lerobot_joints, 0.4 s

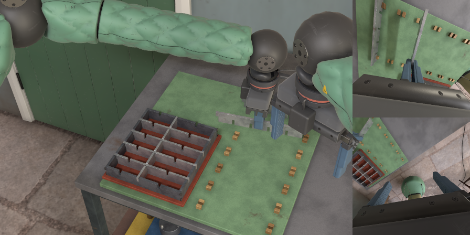R joints 108 40 -90 105 -74 98 -114, 730 -124 1069, 0 0 -100, 0 -100 0, 110. L joints 100 28 -108 81 100 -78 -12, 913 106 837, 0 1 -100, -89 -45 -1, 5. Torso joints 521. Camera 212 -398 1708, 47 53 -70, 71 -70 -5
{"right_j1.pos": 108.2, "right_j2.pos": 39.9, "right_j3.pos": -89.7, "right_j4.pos": 105.2, "right_j5.pos": -73.8, "right_j6.pos": 97.6, "right_j7.pos": -113.5, "right_grip.pos": 100, "left_j1.pos": 100.2, "left_j2.pos": 27.6, "left_j3.pos": -108.0, "left_j4.pos": 80.7, "left_j5.pos": 100.4, "left_j6.pos": -78.3, "left_j7.pos": -12.5, "left_grip.pos": 4, "t1.pos": 521.0}

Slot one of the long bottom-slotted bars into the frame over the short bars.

{"right_j1.pos": 108.2, "right_j2.pos": 39.9, "right_j3.pos": -89.7, "right_j4.pos": 105.3, "right_j5.pos": -73.9, "right_j6.pos": 97.6, "right_j7.pos": -113.5, "right_grip.pos": 100, "left_j1.pos": 103.3, "left_j2.pos": 36.9, "left_j3.pos": -110.9, "left_j4.pos": 93.2, "left_j5.pos": 99.7, "left_j6.pos": -76.4, "left_j7.pos": 17.4, "left_grip.pos": 0, "t1.pos": 521.9}
